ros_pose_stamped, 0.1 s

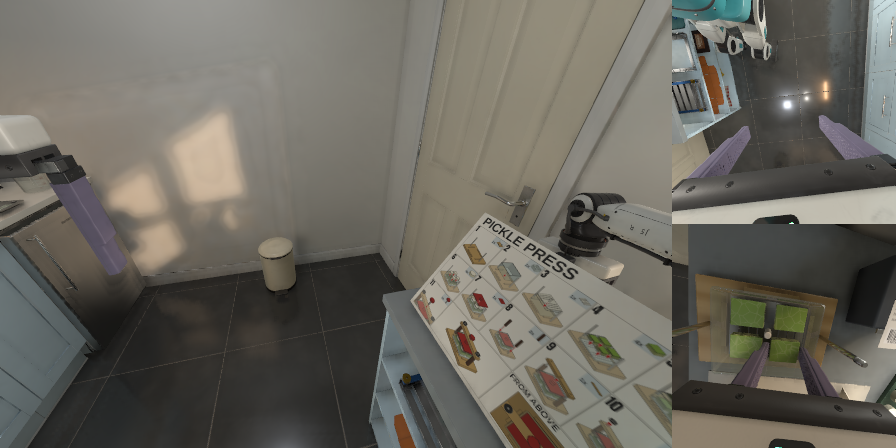R 558 -500 60, -11 -3 -99, -94 -31 12, 56. L 360 355 333, 0 0 -100, -29 96 0, 128. Base. Camera 160 3 522, 86 3 -51, 3 -100 0
right_pose: {position: {x: 0.5577, y: -0.5002, z: 0.0600}, orientation: {x: 0.808, y: -0.587, z: -0.035, w: 0.046}}
right_gripper: {position: 0.0557}
left_pose: {position: {x: 0.3601, y: 0.3545, z: 0.3329}, orientation: {x: -0.147, y: 0.989, z: 0.000, w: 0.001}}
left_gripper: {position: 0.1280}
base: {forward: 0.0000, left: 0.0000, turn_left: 0.000}

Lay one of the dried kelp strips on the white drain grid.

right_pose: {position: {x: 0.5581, y: -0.5000, z: 0.0629}, orientation: {x: 0.806, y: -0.586, z: -0.044, w: 0.064}}
left_pose: {position: {x: 0.3601, y: 0.3544, z: 0.3330}, orientation: {x: -0.147, y: 0.989, z: 0.000, w: 0.001}}
